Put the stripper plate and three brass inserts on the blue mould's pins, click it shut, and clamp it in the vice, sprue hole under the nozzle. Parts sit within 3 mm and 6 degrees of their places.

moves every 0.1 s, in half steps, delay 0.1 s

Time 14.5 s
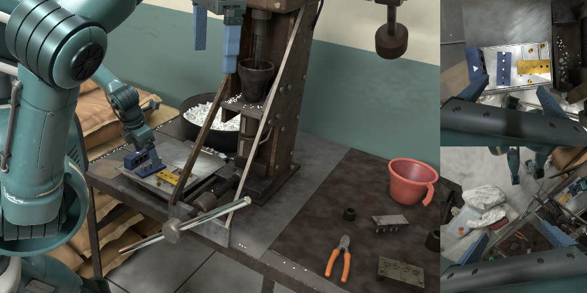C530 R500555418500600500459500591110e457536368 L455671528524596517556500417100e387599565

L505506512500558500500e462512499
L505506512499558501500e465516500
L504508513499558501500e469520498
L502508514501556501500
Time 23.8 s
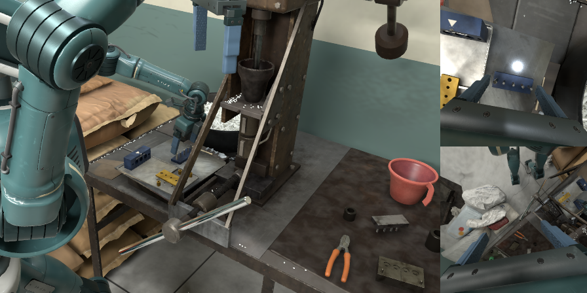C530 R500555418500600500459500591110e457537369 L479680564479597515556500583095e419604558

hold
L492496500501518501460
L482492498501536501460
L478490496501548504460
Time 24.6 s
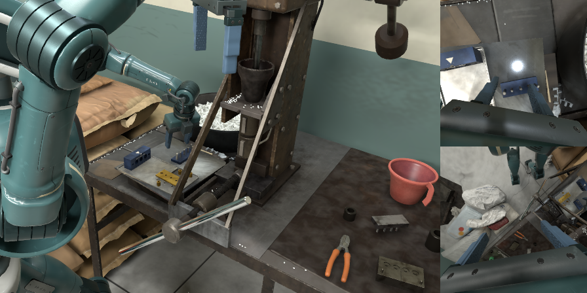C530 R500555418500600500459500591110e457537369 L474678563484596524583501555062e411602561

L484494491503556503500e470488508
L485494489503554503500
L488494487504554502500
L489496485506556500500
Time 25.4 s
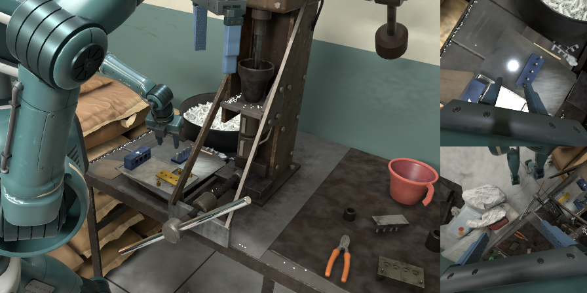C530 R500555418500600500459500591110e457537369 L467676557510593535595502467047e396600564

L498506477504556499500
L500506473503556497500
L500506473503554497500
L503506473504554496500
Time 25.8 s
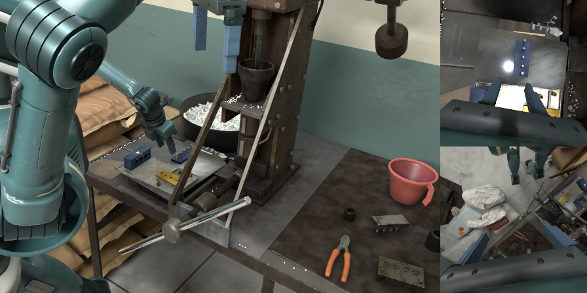C530 R500555418500600500459500591110e457536368 L467677551525592530572503431047e389601565

L503506470504556496500e469520501
L504506469503556497500e472516501
L506506468502556496500e480504499
L509506465502556496500e484500501
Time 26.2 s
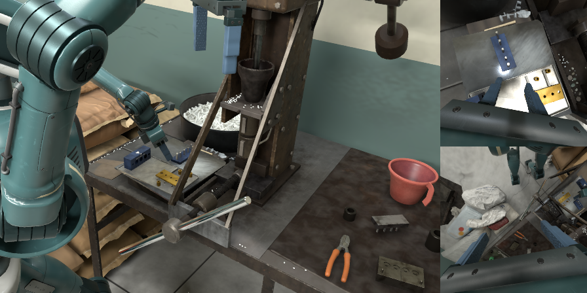C530 R500555418500600500459500591110e457537369 L468678545538590519537504407047e383605566

L509506462502556496500
L509506462502556496500
L511506461500556494500
L512506460499556496500e506512500
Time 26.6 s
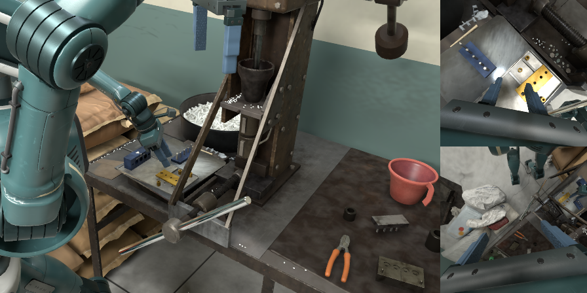C530 R500555418500600500459500591110e457537369 L470680537546589502494505400047e381605565

L514506458499556496500e511510501
L514506458499554496500e520502501
L512506462499548496500e523494501
L507506475499532496500
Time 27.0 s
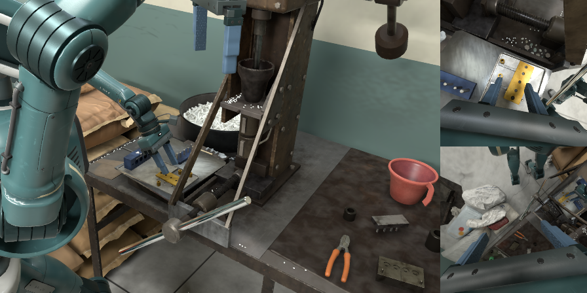C530 R500555418500600500459500591110e457537369 L473681528545587482454505411047e384606566

L502506487500516497500
L502504493500508500500
L502504496500506500500
hold
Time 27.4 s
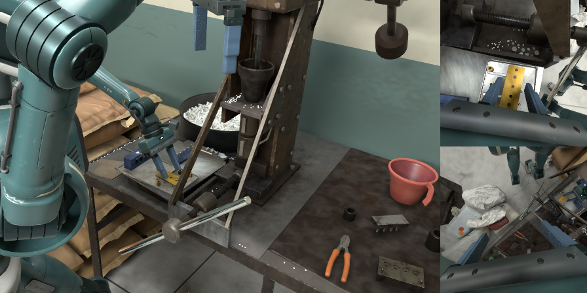C530 R500555418500600500459500591110e457537368 L474682524543586474440506420047e387606566

L500500500
hold
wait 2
L500510500501500501500
L500520500504500502500
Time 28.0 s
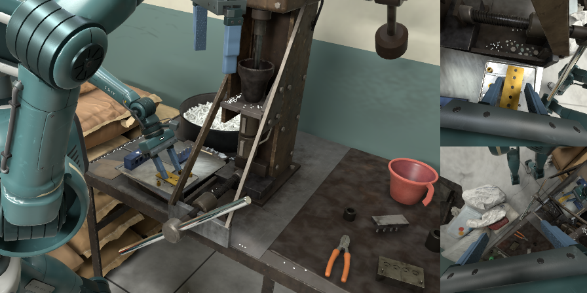C530 R500555418500600500459500591110e457537368 L474682523543586473439506421047e387606566

L501518501
L500512500
hold
hold
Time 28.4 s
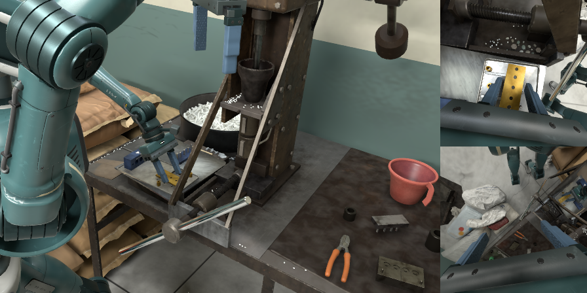C530 R500555418500600500459500591110e457537368 L474686524542587475439507421047e389607566

hold
L500500500500500500480
hold
hold
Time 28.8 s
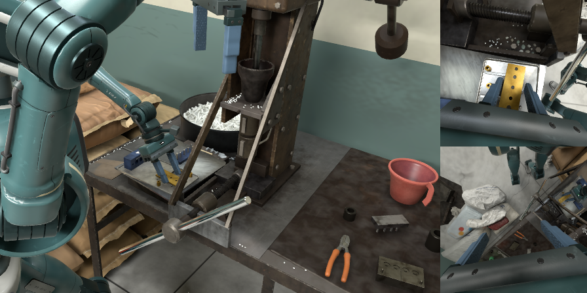C530 R500555418500600500459500591110e457537368 L474686523542587475439507421041e389607566

hold
L501494501500498500500
L501484504500494500500
L505478512500484500500
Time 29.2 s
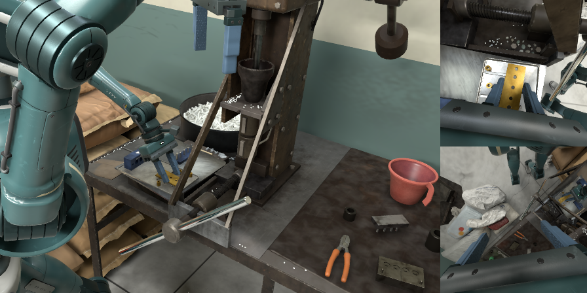C530 R500555418500600500459500591110e457537368 L474686524542587475440507421039e389607566

L509480522499468501500
L513484529499456501500
L512486535497450500500
L514486536497448500500e500498500
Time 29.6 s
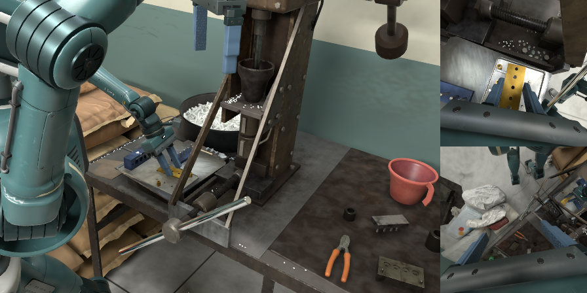C530 R500555418500600500459500591110e457537368 L476682528546587485459506409039e387606566

L512488537497448500500e507496499
L512488537499448499500e510496499
L511488536499446499500
L511490536497446500500
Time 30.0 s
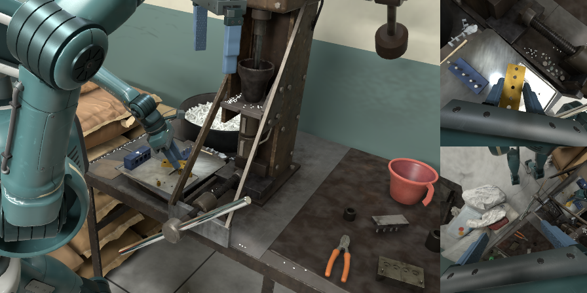C530 R500555418500600500459500591110e457537369 L479679536550587502497504400039e388606566

L511492536497446500500
L508494536499446499500
L508496536499448499500
L508498536499448499500e531494496
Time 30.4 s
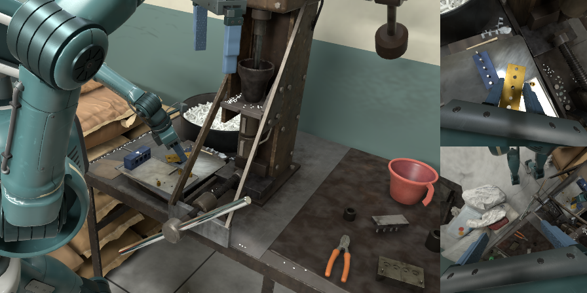C530 R500555418500600500459500591110e457537369 L481677544545587521538503408039e392606565

L509498534499448499500
L508500533499448499500
L505502530499452499500
L504504523499464499500
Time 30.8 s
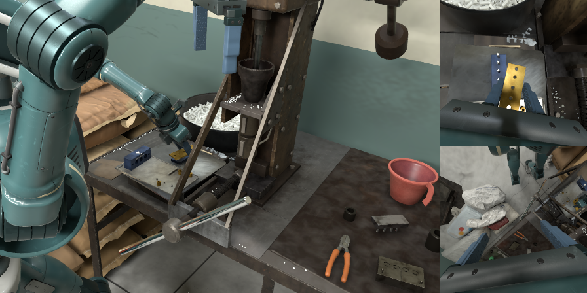C530 R500555418500600500459500591110e457537369 L482677552534587536571501430039e400606564

L502504511499482499500
L501502504500494500500
L500502503500496500500
hold
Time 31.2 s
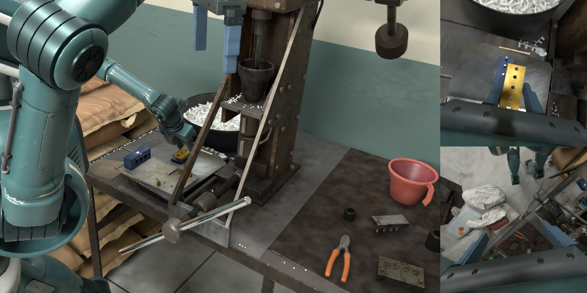C530 R500555418500600500459500591110e457537369 L483678556528587541582500443039e403607564

hold
hold
hold
L500500500
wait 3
L500500503
L498500507
L497500508500498500500
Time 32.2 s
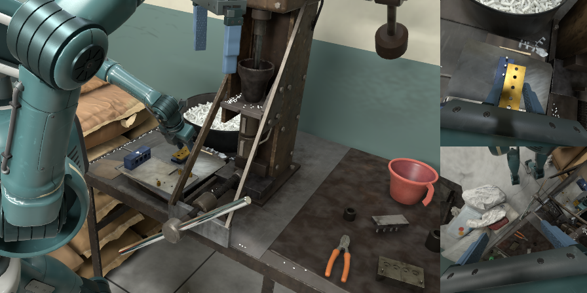C530 R500555418500600500459500591110e457537369 L483679556528587541583500444039e403607564

L498500510
L498500510
L498500510
L497500511
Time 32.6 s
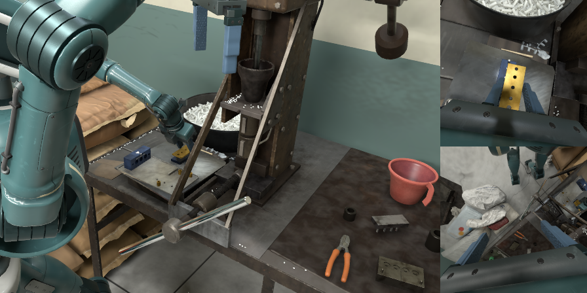C530 R500555418500600500459500591110e457537369 L483679558527587541583500445039e402607564

L497500511
L498500510
L498500510
L498500510
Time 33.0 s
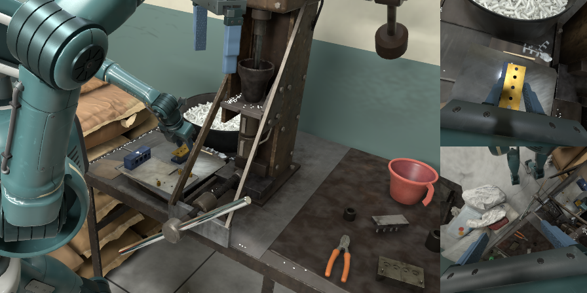C530 R500555418500600500459500591110e457537369 L482679561528587541583500445039e401607564

L498500510
L498500510
L498500510
L497502508
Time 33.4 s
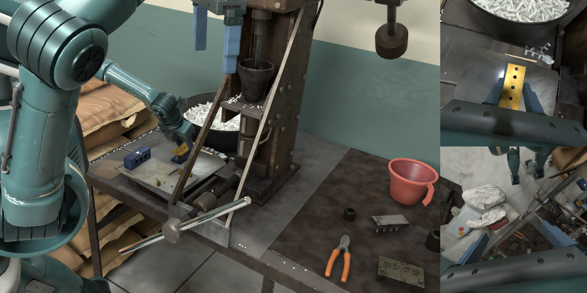C530 R500555418500600500459500591110e457537369 L482679563527587541583500445039e400608564

L498504507e501494499
L498506504
L501506501
L500508500
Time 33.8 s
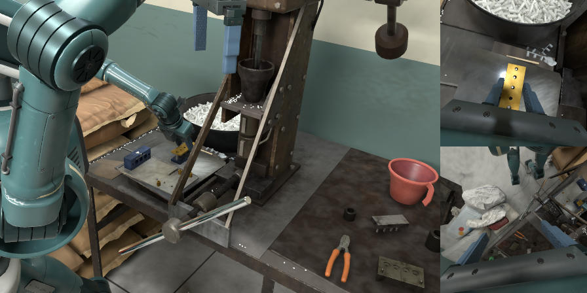C530 R500555418500600500459500591110e457537369 L481680565527587541583500445039e399607564

L500508500
L500508500
L500510500
L500510500
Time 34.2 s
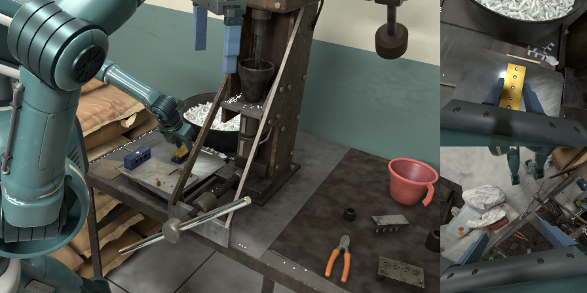C530 R500555418500600500459500591110e457537369 L481682565527587541583500445039e400608564

L500510500
L500510500
L500510500
L500506500
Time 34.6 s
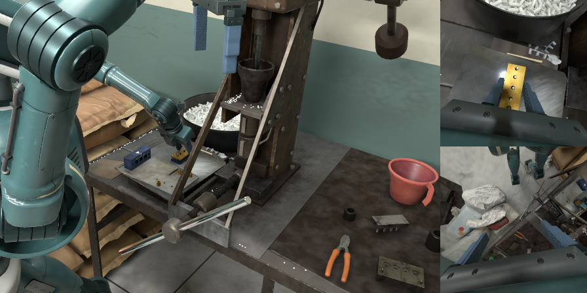C530 R500555418500600500459500591110e457537369 L481685565527587541583500445039e400609564

L500504500
hold
hold
hold
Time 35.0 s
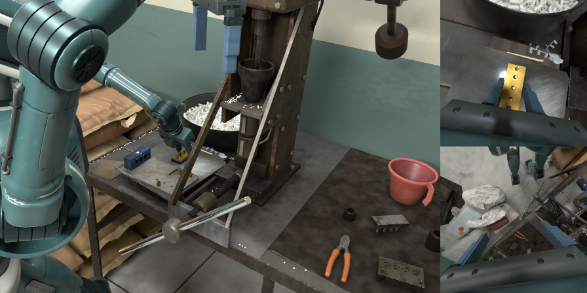C530 R500555418500600500459500591110e457537369 L481686565527587541583500445039e401609564

L500500500500498500510
L500500500500498500507
L499500499
hold
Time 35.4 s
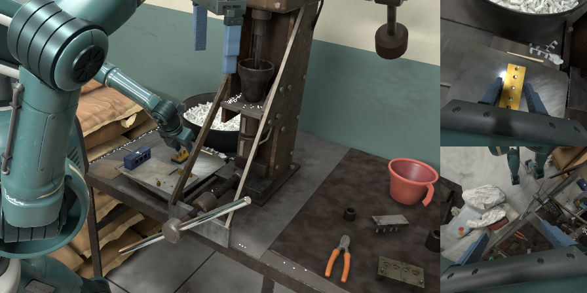C530 R500555418500600500459500591110e457537369 L481686565527587542584500446046e401609564

L500496500
L500488500
L500480500
L500476500
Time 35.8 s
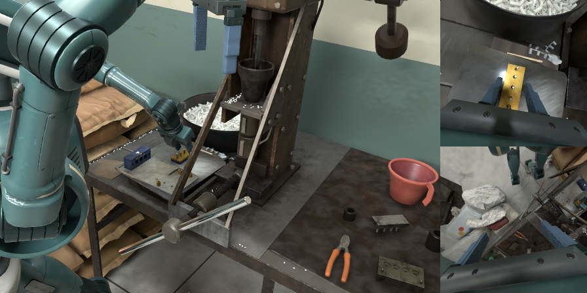C530 R500555418500600500459500591110e457537369 L481684565527587542584500446046e401609564

L500476500
L500482500
L500490500
hold
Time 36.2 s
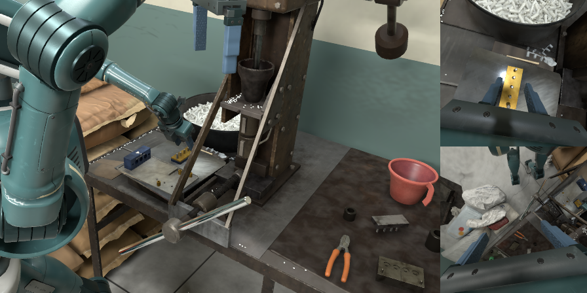C530 R500555418500600500459500591110e457537369 L481680565527587542584500446046e399608564

hold
hold
L499496472500516500472
L498490440500532500500
L497492422501542499500e494494500
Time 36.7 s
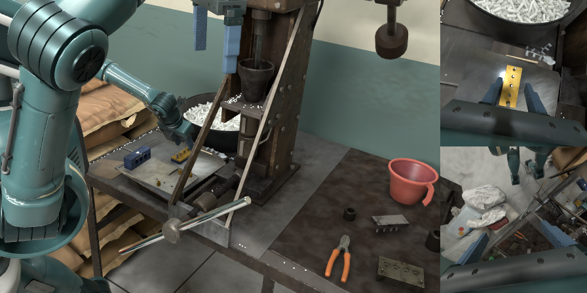C530 R500555418500600500459500591110e457537369 L481680564528587541583500444046e399607565

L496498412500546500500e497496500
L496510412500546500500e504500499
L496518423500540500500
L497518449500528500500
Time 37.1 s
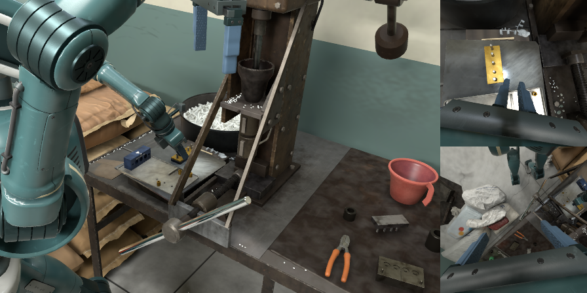C530 R500555418500600500459500591110e457537369 L481679544541586529557500418018e398607565

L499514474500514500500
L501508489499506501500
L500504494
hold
